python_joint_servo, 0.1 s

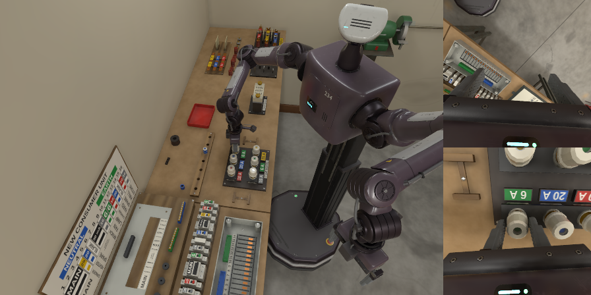R joints 30 63 -57 112 -77 -30 157, 344 -272 79, 0 0 -100, 49 87 0, 41. L joints -3 139 -3 97 -74 47 104, 403 481 471, 0 0 -100, 0 100 0, 110. Torso joints 924. Base. Camera 771 594 1249, -24 -59 -77, -90 43 -5
right.servo_j([0.531, 1.104, -1.000, 1.960, -1.338, -0.526, 2.743])
right.gripper.move(0.041)
left.servo_j([-0.055, 2.424, -0.059, 1.688, -1.297, 0.829, 1.807])
left.gripper.move(0.110)
torso.move(0.924)
base.move(0.000, 0.000, 0.000)

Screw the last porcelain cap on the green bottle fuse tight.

right.servo_j([0.534, 1.103, -1.004, 1.958, -1.337, -0.525, 2.707])
right.gripper.move(0.048)
left.servo_j([-0.059, 2.425, -0.057, 1.686, -1.296, 0.829, 1.808])
